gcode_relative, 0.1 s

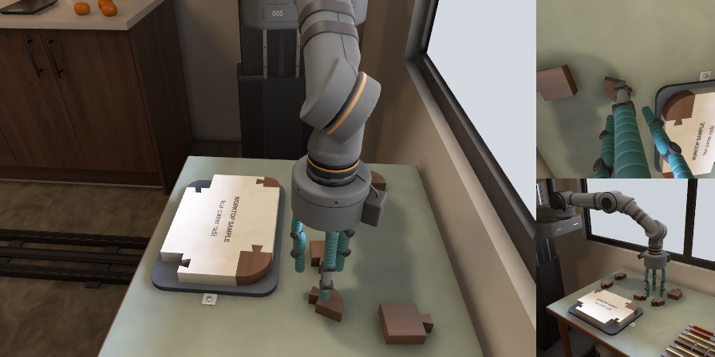R 709 -4 74, -1 0 -100, 46 -89 -1, 56. Base. Camera 1110 -109 567, -80 5 -60, 7 100 -1

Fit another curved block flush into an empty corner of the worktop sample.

G91 G1 X0.7 Y2.1 Z-1.3 A0.0 B0.0 C-0.7 S55.8
